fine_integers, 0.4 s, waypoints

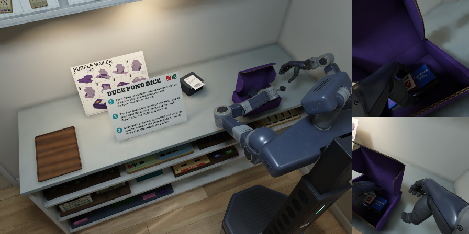R 538 -287 161, 1 41 -91, 99 12 7, 60, tips 15 9 124, 21 84 125, 4 84 125, -13 85 121, -27 87 109. L 527 -119 19, 3 -10 -99, -100 2 -3, 60, tips 15 -9 124, 21 -84 125, 3 -84 125, -13 -84 122, -28 -80 110. Base. Camera -387 746 1290, 60 -22 -77, -36 -93 -1
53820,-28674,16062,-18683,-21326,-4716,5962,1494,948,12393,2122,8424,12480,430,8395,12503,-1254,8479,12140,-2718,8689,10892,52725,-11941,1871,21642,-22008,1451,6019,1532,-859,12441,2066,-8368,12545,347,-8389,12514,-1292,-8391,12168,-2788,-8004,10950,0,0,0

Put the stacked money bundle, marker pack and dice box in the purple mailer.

53797,-28708,16142,-18626,-21467,-4607,5971,1503,975,12392,2097,8380,12480,432,8406,12506,-1252,8442,12141,-2723,8668,10893,52725,-11941,1671,21630,-22115,1525,4200,1561,-1654,12389,2067,-7913,12543,396,-8094,12532,-1291,-8243,12171,-2787,-8007,10948,-19,-50,-6
